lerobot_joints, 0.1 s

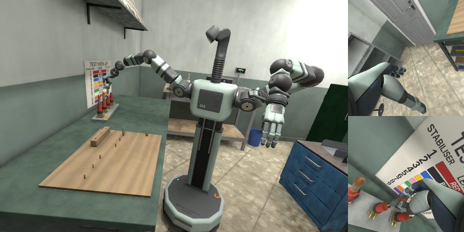R joints 157 44 -97 70 -36 -21 18, 157 -805 194, 1 -1 -100, 24 -97 2, 8, tips 13 28 105, 20 48 105, 6 50 105, -9 36 47. L joints 151 49 50 110 65 -8 -33, 504 266 242, 0 0 -100, -100 0 0, 81, tips 13 10 103, 18 -89 104, 3 -89 105, -11 -90 102. Torso joints 705. Base. Camera 1077 158 455, -87 -35 -34, -41 91 11
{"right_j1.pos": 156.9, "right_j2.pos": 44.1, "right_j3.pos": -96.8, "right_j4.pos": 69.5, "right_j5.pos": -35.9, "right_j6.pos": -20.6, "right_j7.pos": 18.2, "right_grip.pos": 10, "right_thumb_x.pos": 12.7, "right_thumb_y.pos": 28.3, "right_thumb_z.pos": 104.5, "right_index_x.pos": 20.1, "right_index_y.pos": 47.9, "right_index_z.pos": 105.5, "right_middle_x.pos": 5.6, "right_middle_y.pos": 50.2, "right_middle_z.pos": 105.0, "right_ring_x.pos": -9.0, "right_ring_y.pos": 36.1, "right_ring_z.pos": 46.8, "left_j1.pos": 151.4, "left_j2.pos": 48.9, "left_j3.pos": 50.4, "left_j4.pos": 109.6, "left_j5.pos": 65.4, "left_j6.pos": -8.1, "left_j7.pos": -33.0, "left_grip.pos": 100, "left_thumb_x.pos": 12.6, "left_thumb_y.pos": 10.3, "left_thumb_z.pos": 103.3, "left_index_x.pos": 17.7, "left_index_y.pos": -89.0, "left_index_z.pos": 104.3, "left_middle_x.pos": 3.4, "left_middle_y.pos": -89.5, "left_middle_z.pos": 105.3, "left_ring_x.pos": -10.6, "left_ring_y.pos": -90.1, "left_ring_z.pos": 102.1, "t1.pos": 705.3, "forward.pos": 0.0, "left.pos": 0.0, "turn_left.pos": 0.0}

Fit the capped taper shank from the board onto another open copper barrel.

{"right_j1.pos": 156.4, "right_j2.pos": 44.3, "right_j3.pos": -96.3, "right_j4.pos": 69.9, "right_j5.pos": -35.6, "right_j6.pos": -19.9, "right_j7.pos": 18.0, "right_grip.pos": 0, "right_thumb_x.pos": 13.9, "right_thumb_y.pos": 39.5, "right_thumb_z.pos": 100.5, "right_index_x.pos": 18.8, "right_index_y.pos": 42.5, "right_index_z.pos": 103.3, "right_middle_x.pos": 5.2, "right_middle_y.pos": 44.8, "right_middle_z.pos": 102.7, "right_ring_x.pos": -9.1, "right_ring_y.pos": 36.1, "right_ring_z.pos": 46.7, "left_j1.pos": 151.3, "left_j2.pos": 48.9, "left_j3.pos": 50.4, "left_j4.pos": 109.6, "left_j5.pos": 65.3, "left_j6.pos": -8.1, "left_j7.pos": -33.0, "left_grip.pos": 100, "left_thumb_x.pos": 12.6, "left_thumb_y.pos": 10.3, "left_thumb_z.pos": 103.3, "left_index_x.pos": 17.7, "left_index_y.pos": -89.0, "left_index_z.pos": 104.3, "left_middle_x.pos": 3.4, "left_middle_y.pos": -89.5, "left_middle_z.pos": 105.3, "left_ring_x.pos": -10.6, "left_ring_y.pos": -90.1, "left_ring_z.pos": 102.1, "t1.pos": 705.3, "forward.pos": 0.1, "left.pos": 0.1, "turn_left.pos": 0.0}
